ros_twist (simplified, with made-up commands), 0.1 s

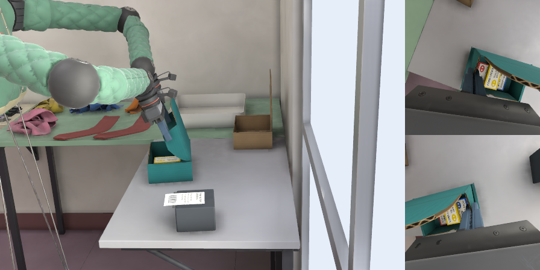R 677 -53 162, 37 2 -93, 5 -100 -1, 2. L 660 153 162, 36 4 -93, 12 -99 1, 2. Base. Camera 861 -1735 736, -4 95 -32, 100 2 -5

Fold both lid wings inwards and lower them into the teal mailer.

right_twist: {linear: {x: -0.057, y: 0.008, z: -0.048}, angular: {x: 0.14, y: -0.67, z: -0.26}}
right_gripper: {position: 0.000}
left_twist: {linear: {x: -0.057, y: -0.019, z: -0.054}, angular: {x: -0.08, y: -0.63, z: 0.26}}
left_gripper: {position: 0.000}
cmd_vel: {linear: {x: 0.000, y: 0.000}, angular: {z: 0.00}}
